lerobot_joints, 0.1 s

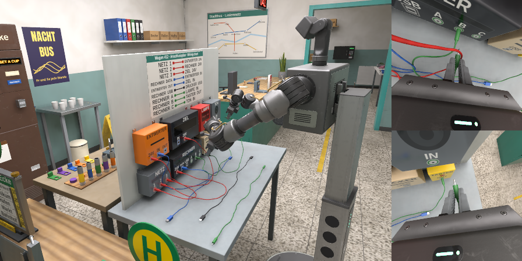R joints 40 10 -22 85 -4 -96 7, 702 -260 1100, 49 -25 -84, 12 -93 35, 11. L joints 49 15 -61 75 -55 -55 126, 629 86 951, 47 -9 -88, 21 -96 21, 10. Torso joints 935. Base. Camera -303 1312 1622, 61 -73 -32, -77 -64 -3
{"right_j1.pos": 40.4, "right_j2.pos": 10.3, "right_j3.pos": -22.5, "right_j4.pos": 84.9, "right_j5.pos": -3.6, "right_j6.pos": -95.6, "right_j7.pos": 7.5, "right_grip.pos": 10, "left_j1.pos": 48.9, "left_j2.pos": 14.5, "left_j3.pos": -60.6, "left_j4.pos": 75.3, "left_j5.pos": -54.8, "left_j6.pos": -55.4, "left_j7.pos": 126.2, "left_grip.pos": 9, "t1.pos": 934.8, "forward.pos": 0.0, "left.pos": 0.0, "turn_left.pos": 0.0}

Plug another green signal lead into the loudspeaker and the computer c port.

{"right_j1.pos": 40.9, "right_j2.pos": 10.1, "right_j3.pos": -21.4, "right_j4.pos": 84.6, "right_j5.pos": -5.0, "right_j6.pos": -95.6, "right_j7.pos": 5.1, "right_grip.pos": 0, "left_j1.pos": 50.1, "left_j2.pos": 14.0, "left_j3.pos": -61.0, "left_j4.pos": 72.4, "left_j5.pos": -53.3, "left_j6.pos": -52.6, "left_j7.pos": 123.0, "left_grip.pos": 0, "t1.pos": 934.7, "forward.pos": -0.1, "left.pos": 0.0, "turn_left.pos": 0.0}
